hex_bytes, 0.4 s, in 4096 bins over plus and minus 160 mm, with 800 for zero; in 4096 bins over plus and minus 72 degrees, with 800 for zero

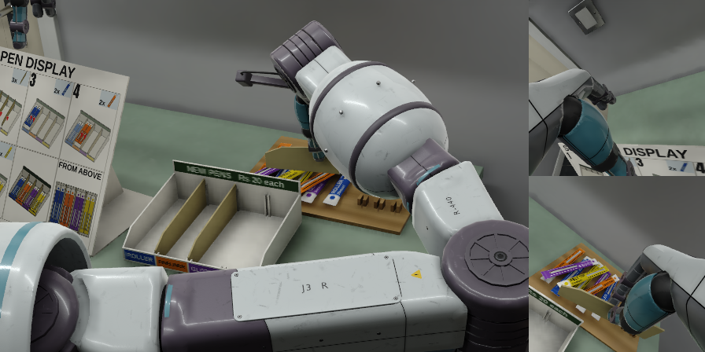R 56 708 1257, 3 100 7, 29 -7 95, 0, tips 22 47 152, 30 65 155, 6 66 154. L -421 531 1417, 0 100 0, -9 0 -100, 119, tips 22 14 152, 30 -130 154, 6 -130 154. Base. Camera 852, -3 52 86, 100 5 0

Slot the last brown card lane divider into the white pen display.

A175ED7BF805847454FFF800800800800800800800800800800800800800800800000800800800800800800800800800800800800
